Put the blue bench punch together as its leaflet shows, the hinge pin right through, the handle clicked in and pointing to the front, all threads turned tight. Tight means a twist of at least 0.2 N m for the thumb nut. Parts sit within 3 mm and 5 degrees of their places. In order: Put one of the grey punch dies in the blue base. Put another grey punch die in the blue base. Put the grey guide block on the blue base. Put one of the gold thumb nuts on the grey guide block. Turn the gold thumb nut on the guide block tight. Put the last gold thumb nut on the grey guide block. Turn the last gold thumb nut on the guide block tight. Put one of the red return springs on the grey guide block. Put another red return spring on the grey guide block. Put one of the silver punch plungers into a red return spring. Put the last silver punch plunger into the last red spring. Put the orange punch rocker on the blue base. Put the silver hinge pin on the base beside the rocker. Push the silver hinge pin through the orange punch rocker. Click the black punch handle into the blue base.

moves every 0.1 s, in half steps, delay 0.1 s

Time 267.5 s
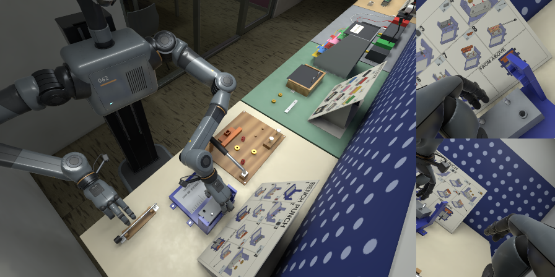C554 R434682309537587467565450443096t517487622i529606623m506607625r487540567e315625348 L516700324502600501426501567071t517497624i528410625m506410625r487460566e522641428

L499406502
L500410500
L500426500
L500446500
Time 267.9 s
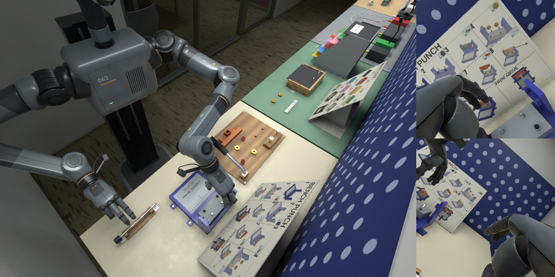C554 R434682309537587467565450443096t517487622i529606623m506607625r487540567e315625348 L516681324502600501426501567071t517497624i528410625m506410625r487460566e525633428

L500472500e504480498
hold
hold
L500500500
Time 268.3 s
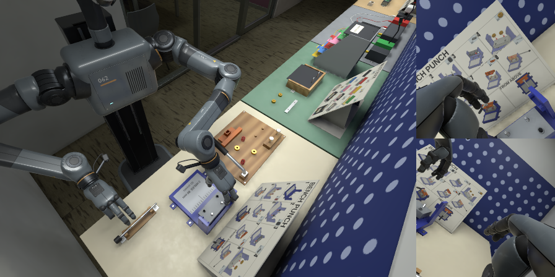C554 R434682309537587467565450443096t517487622i529606623m506607625r487540567e315625348 L516674324502600502426501567071t517497624i528410625m506410625r487460566e526629427

hold
L503498499
L507494500498504496500
L516488498494508494500
L523484498491512492500e511486519
L531478501490516489500e514482526
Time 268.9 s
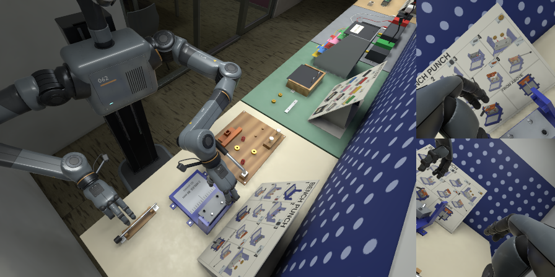C554 R434682309537587467565450443096t517487622i529606623m506607625r487540567e315625348 L518673324505600500428503569071t517497624i528410625m506410625r487460566e526629429

L537470503489522483500e517478535
L543466504487524480500e519472544
L545460508485528478500e520468554
L549454513488534475500e519462558
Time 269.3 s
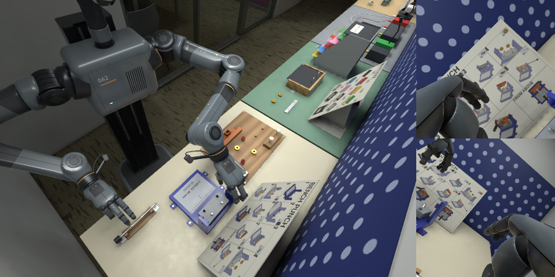C554 R434682309537587467565450443096t517487622i529606623m506607625r487540567e315625348 L526667324516598490440517578071t517497624i528410625m506410625r487460566e530624436

L549448520490538467500e518460564
L547438524489544459500e512460570
L540430526492552447500e509458578
L527424528496562430500e502458573
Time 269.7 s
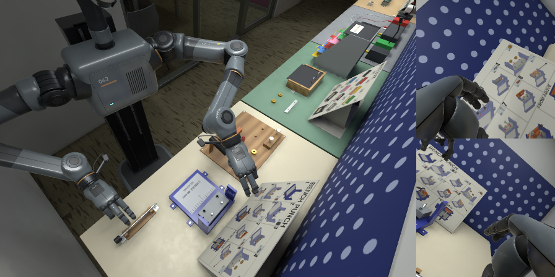C554 R434682309537587467565450443096t517487622i529606623m506607625r487540567e315625348 L536657326531592478465533588071t517497624i528410625m506410625r487460566e533615450

L505418525499572411500e497462570
L479420522501578396500
L456432519506578385500
L441446517507576376500
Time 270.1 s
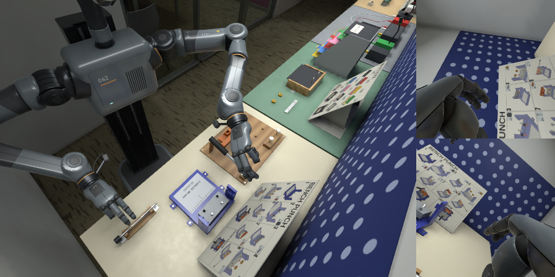C554 R434682309537587467565450443096t517487622i529606623m506607625r487540567e315625348 L539637332563557448542532585071t517497624i528410625m506410625r487460566e533607465

L430464519508576371500
L426486525509574370500
L425508534510574368500
L429528542512574369500
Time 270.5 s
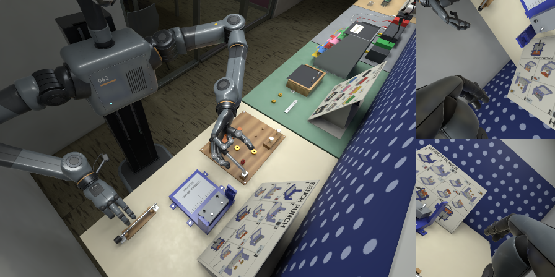C554 R434682309537587467565450443096t517487622i529606623m506607625r487540567e315625348 L525627335552502414580462547071t517497624i528410625m506410625r487460566e531602473

L440548551515574371500
L456566560519574376500
L476578566521572380500
L495586573525570385500
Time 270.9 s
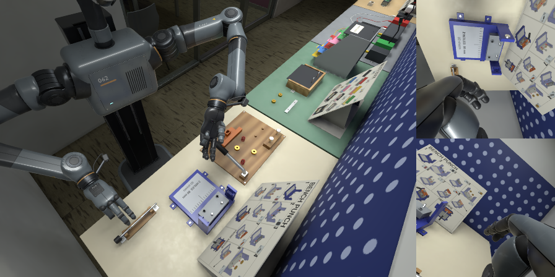C554 R434682309537587467565450443096t517487622i529606623m506607625r487540567e315625348 L509636346490490401524403507071t517497624i528410625m506410625r487460566e528599480

L513588578531568391500
L533584581535564399500
L552578582538560405500
L563566582542554415500
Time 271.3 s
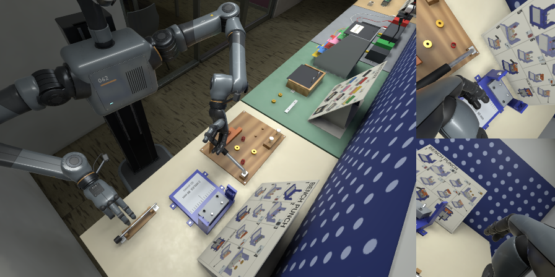C554 R434682309537587467565450443096t517487622i529606623m506607625r487540567e315625348 L509654361454529416453412495071t517497624i528410625m506410625r487460566e526597486

L572554580543548423500
L574540577543542430500
L573528572542536439500
L570518565538530449500
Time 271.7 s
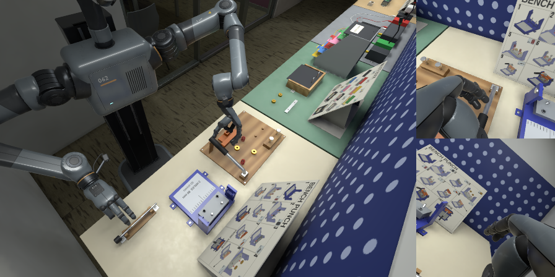C554 R434682309537587467565450443096t517487622i529606623m506607625r487540567e315625348 L524669380461578451410456502071t517497624i528410625m506410625r487460566e523596490

L564510556536524456500
L553504547531518463500
L542500537526514472500
L533498526519510479500
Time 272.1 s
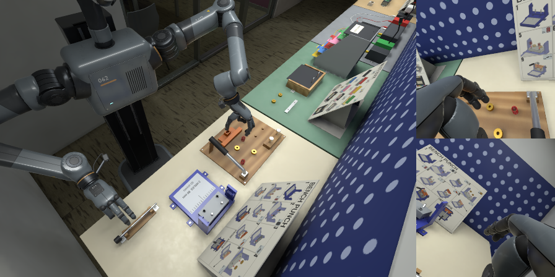C554 R434682309537587467565450443096t517487622i529606623m506607625r487540567e315625348 L540674397488598484402491516071t517497624i528410625m506410625r487460566e521596493

L521496516512506486500
L509498508
hold
L500500500501500498500
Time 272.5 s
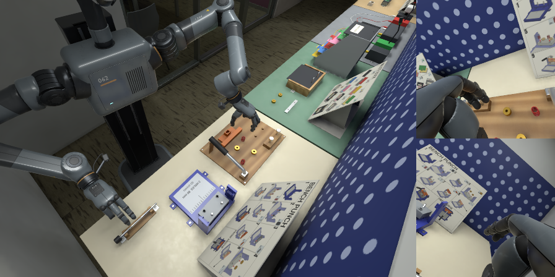C554 R434682309537587467565450443096t517487622i529606623m506607625r487540567e315625348 L545673401499600494402500520071t517497624i528410625m506410625r487460566e521595494

hold
hold
L500522500t500496500i500504500m500505500
L498544499t500490500i499509500m500511500
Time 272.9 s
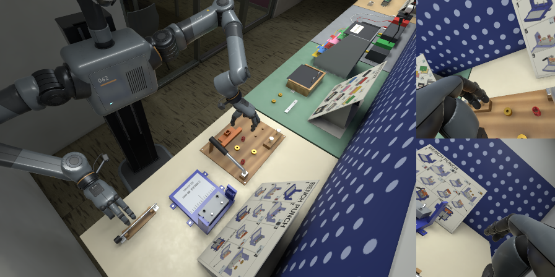C554 R434682309537587467565450443096t517487622i529606623m506607625r487540567e315625348 L546673401500600495402501520071t517497624i528410625m506410625r487460566e521595494

L498564499t500489500i499511500m500512500e516508475
L498576499t500489500i499511500m500511500
L498580499500500500500t500491500i500505500m500505500
L497580501t500498500i500505500m500504500
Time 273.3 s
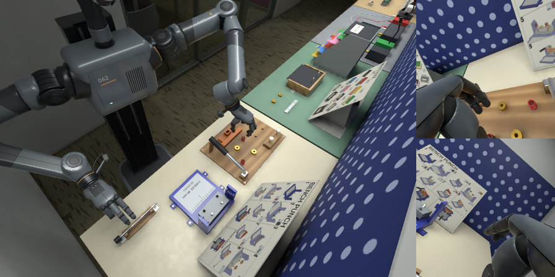C554 R434681309537587467565450443096t517487622i529606623m506607625r487540567e315625348 L545684401499600495402500520051t517488624i527419625m506421625r487460566e524598489

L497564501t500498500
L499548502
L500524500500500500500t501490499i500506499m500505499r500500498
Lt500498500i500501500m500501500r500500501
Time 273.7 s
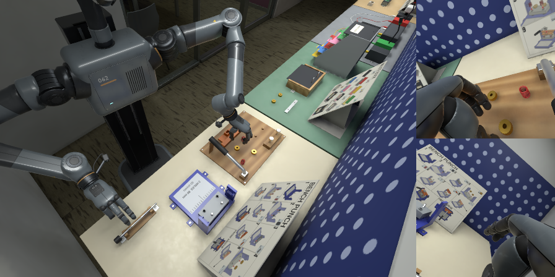C554 R434682309537587467565450443096t517487622i529606623m506607625r487540567e315625348 L545699401499600495402500520041t517483624i526425625m506426625r487460566e528602483

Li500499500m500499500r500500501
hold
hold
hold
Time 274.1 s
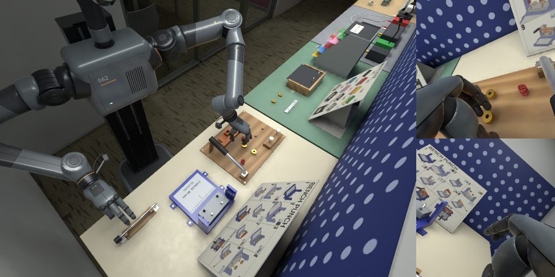C554 R434682309537587467565450443096t517487622i529606623m506607625r487540567e315625348 L545701401499600495402500520037t517480624i526426625m506426624r487460567e528603483

hold
L516488508500498500500
L533478515500496500500
L554484523500492500500
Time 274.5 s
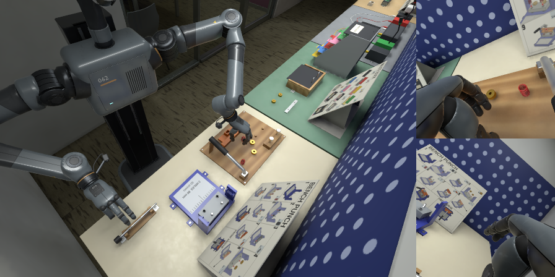C554 R434682309537587467565450443096t517487622i529606623m506607625r487540567e315625348 L545701401499600495402500520038t517480624i526426625m506426624r487460567e528602483

L566500531500490500500
L557514526500492500500
L541518517500494500500
L521512509500496500500
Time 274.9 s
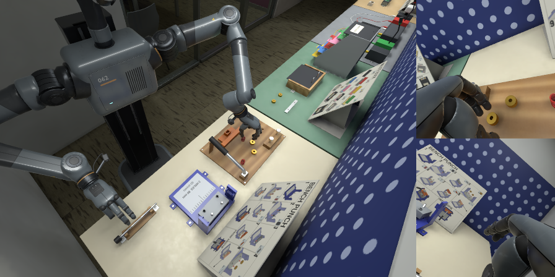C554 R434682309537587467565450443096t517487622i529606623m506607625r487540567e315625348 L558699407499600495401500514038t517480624i526426625m506426624r487460567e526602487

L505504503
hold
hold
L503496502500492500500
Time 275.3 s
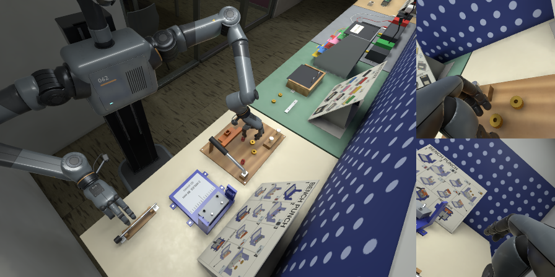C554 R434682309537587467565450443096t517487622i529606623m506607625r487540567e315625348 L561701408499600495401500512038t517480624i526426625m506426624r487460567e526602487

L509494504500482500500
L513496506500474500500
L514500507500472500500e508500481
L514504507500474500500
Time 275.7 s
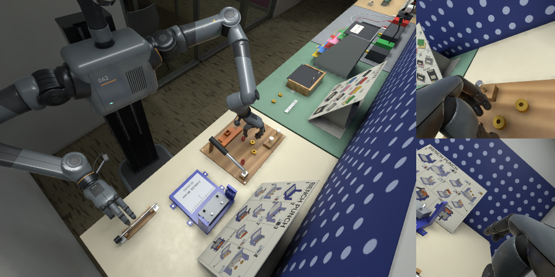C554 R434682309537587467565450443096t517487622i529606623m506607625r487540567e315625348 L562700409500600495400500501038t517480624i526426625m506426624r487460567e527602486

L511504505500480500500
hold
hold
hold
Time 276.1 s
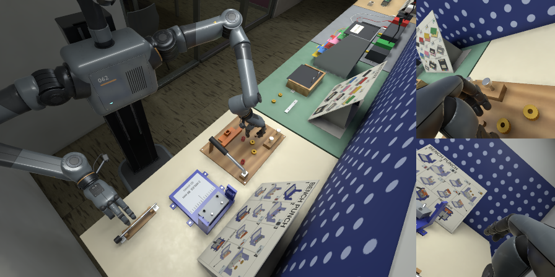C554 R434682309537587467565450443096t517487622i529606623m506607625r487540567e315625348 L565701410500600495401499486038t517480624i526426625m506426624r487460567e528603483

L502516494
L503532485500498500500
L503540485
L502536489
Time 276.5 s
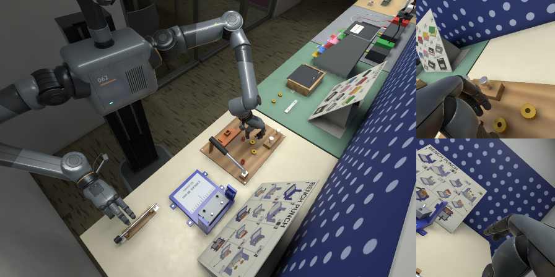C554 R434681309537587467565450443096t517487622i529606623m506607625r487540567e315625348 L565704409500600495401499486038t517480624i526426625m506426624r487460567e529605480

L501532496
L500526500
L499514502
L500506500
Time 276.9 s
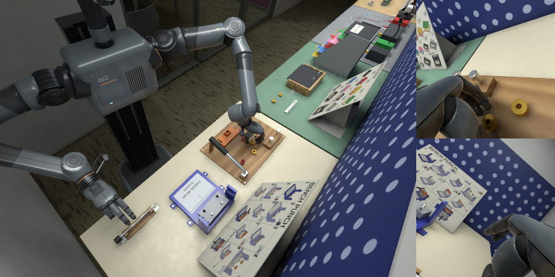C554 R434682309537587467565450443096t517487622i529606623m506607625r487540567e315625348 L565711408500600495401499485038t517480624i526426625m506426624r487460567e531608476

hold
hold
Lt500497500i500503500m500502500
Lt500494500i499505500m500505500
Li499505500
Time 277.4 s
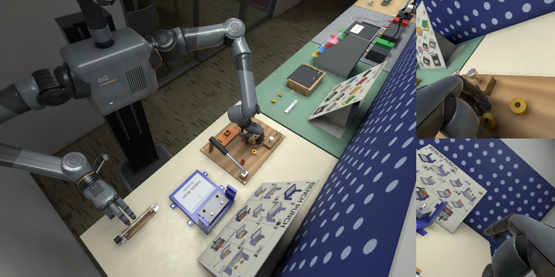C554 R434682309537587467565450443096t517487622i529606623m506607625r487540567e315625348 L565712407500600495401499485038t517480624i526426625m506426624r487460567e531609476

Lt500495500i499506500m500505500
Lt500495500i499506500m500505500
Li499506500m500505500
Lt500499500i499506500m500505500
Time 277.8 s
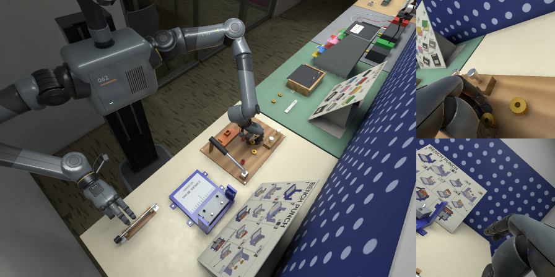C554 R434682309537587467565450443096t517487622i529606623m506607625r487540567e315625348 L565712407500600495401499485023t517473624i525434625m506433624r487460567e531609476

Lt500501499i500501499m500505500
Lt500494499i500504499m500501500
Lt501485496i500506498m500503498r500500498
Lt502479494i499509497m500505497r500500497
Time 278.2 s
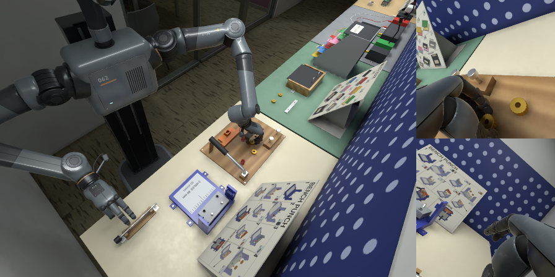C554 R434682309537587467565450443096t517487622i529606623m506607625r487540567e315625348 L565712408500600495401499485021t516474624i525436625m506437625r487460567e531609476

Lt502484496i499508498m500505498
L498496499t502486497m500506498r500500497
L494476491r500500497
L487454480501502498500r500500497
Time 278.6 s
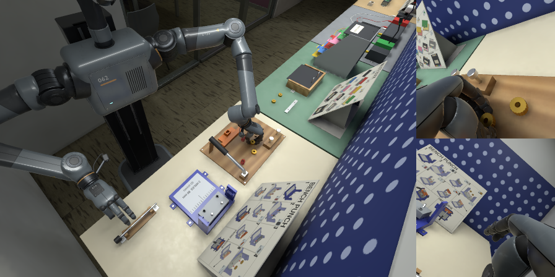C554 R434682309537587467565450443096t517487622i529606623m506607625r487540567e315625348 L565712407500600495401499485019t516471623i525436625m506436624r487460564e531609476

L475444455500506500500
L460446433500508500500t503486496r500500497
L455450420500510500500e507490452
L454456417500510500500
